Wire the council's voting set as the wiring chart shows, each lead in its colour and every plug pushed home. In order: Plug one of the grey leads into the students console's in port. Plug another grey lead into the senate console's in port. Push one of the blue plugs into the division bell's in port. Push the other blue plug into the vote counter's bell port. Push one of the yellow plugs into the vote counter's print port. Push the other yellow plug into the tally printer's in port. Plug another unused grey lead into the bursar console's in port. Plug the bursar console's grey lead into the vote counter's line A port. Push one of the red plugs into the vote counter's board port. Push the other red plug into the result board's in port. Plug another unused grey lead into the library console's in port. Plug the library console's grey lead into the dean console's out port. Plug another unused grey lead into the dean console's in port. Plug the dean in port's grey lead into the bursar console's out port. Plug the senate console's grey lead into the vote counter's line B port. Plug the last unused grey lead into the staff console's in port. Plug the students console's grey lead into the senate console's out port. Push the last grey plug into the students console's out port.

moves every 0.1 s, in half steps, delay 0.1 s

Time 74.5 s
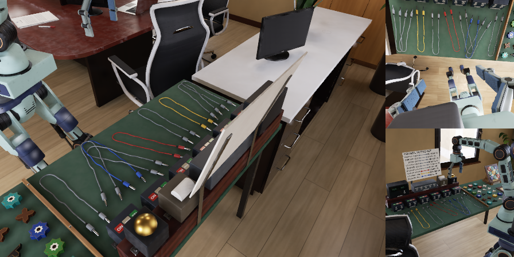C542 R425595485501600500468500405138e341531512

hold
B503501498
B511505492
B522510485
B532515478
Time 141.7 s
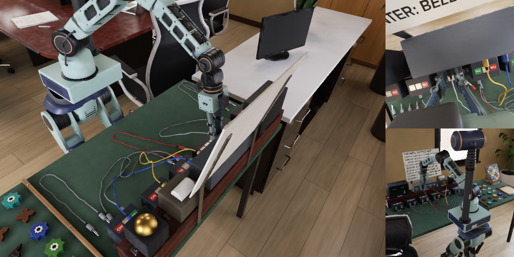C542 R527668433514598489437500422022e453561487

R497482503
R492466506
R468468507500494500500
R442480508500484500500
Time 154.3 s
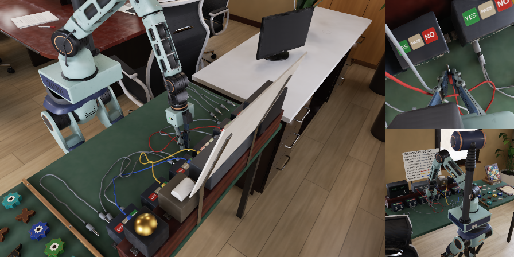C542 R498700449513598487429500430012e452559490

hold
hold
R496500504
R489500511
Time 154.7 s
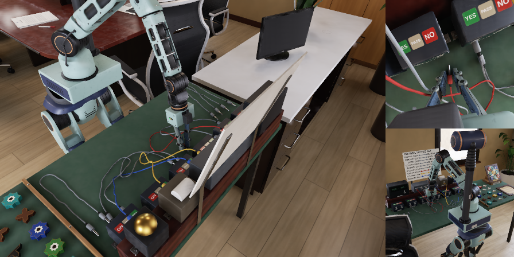C542 R498700449513598487429500430020e452559490

R485500516
R483500517
R486500511
hold
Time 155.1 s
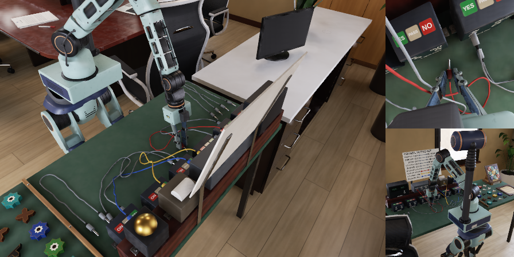C542 R495700452513598487429500430020e451557491

hold
R500502500501500501479
hold
R500500500
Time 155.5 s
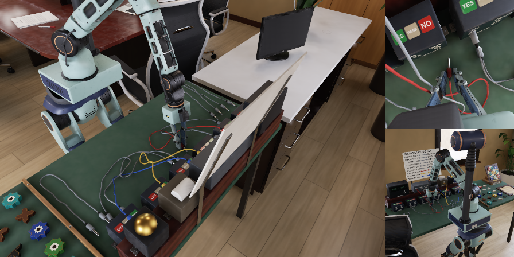C542 R494700453512598488429500430016e450557491

hold
hold
hold
hold
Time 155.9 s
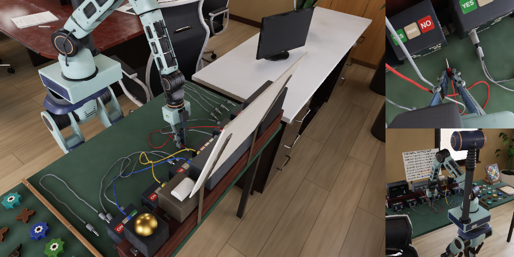C542 R494700453512598488429500430012e451557491

hold
R494474503500498500500
R489446506
R486420511501498504500
R492410517506498508500
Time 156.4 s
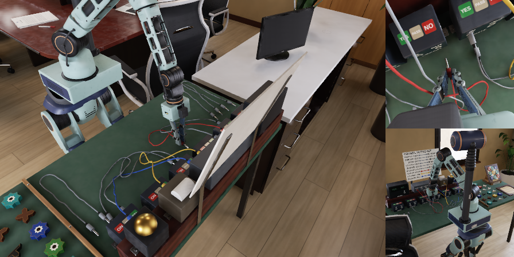C542 R493694453513598488429501429012e447553493

R502406521507496510500
R513406527507494510500
R534412534507496510500e482484530
R553426540509496511500e505502524
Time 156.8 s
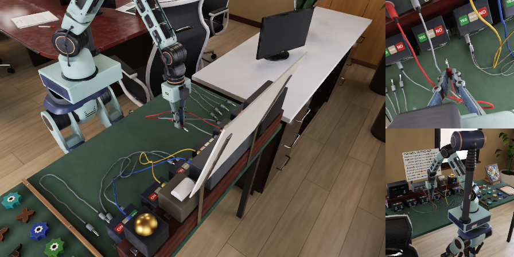C542 R494671459507600493432500427012e436543502

R573450543509494511500e530520512
R584468543510494510500e548536505
R594486541510494510500
R597500538509494508500
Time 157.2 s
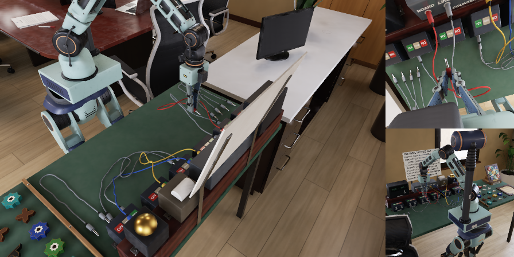C542 R508661467500600499434499425012e442547503

R595514534509496506500
R595520531507498504500
R594528527506498503500
R591530521504498501500
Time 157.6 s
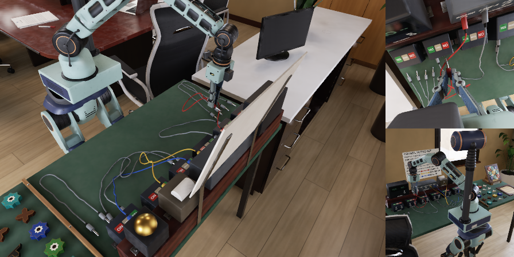C542 R529663474493600505437499423012e457563502

R577530513
R559524502
R542514491
R527506484
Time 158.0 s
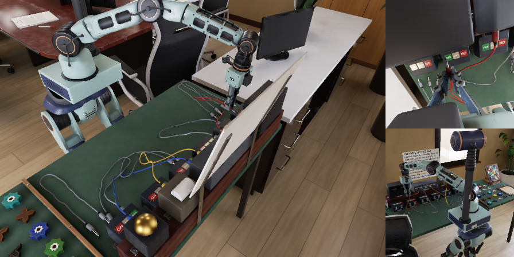C542 R545669477491599507438500422012e469584498

R517500488
R510500493
hold
hold
